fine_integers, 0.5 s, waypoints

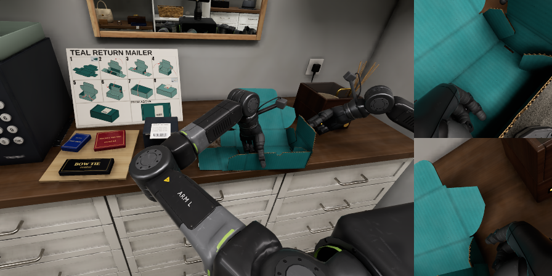R 536 -151 94, 4 85 -52, 76 -36 -54, 68, tips 15 -9 123, 15 103 124, 6 44 74, -10 40 66, -21 39 59. L 460 34 27, -56 -16 -82, -78 44 45, 42, tips 17 -2 124, 16 -74 125, 6 -44 73, -10 -41 65, -21 -39 58. Base. Camera -15 356 485, 79 -21 -58, -22 -97 6
53596,-15061,9359,-19772,-8822,-5456,6796,1531,-947,12317,1496,10340,12446,648,4358,7414,-982,3998,6602,-2142,3898,5943,45966,3402,2730,13911,-21283,-2412,4230,1676,-153,12436,1598,-7393,12450,621,-4373,7288,-976,-4060,6517,-2139,-3944,5836,0,0,0

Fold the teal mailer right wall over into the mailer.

53859,-15132,8958,-19822,-8396,-5075,6556,1770,-648,12353,1497,10491,12423,649,4360,7424,-985,4000,6617,-2127,3900,6010,45814,3431,1863,13847,-21186,-2620,4786,1537,-477,12464,1503,-8973,12519,622,-4374,7299,-979,-4063,6534,-2114,-3946,5837,2,-4,-2
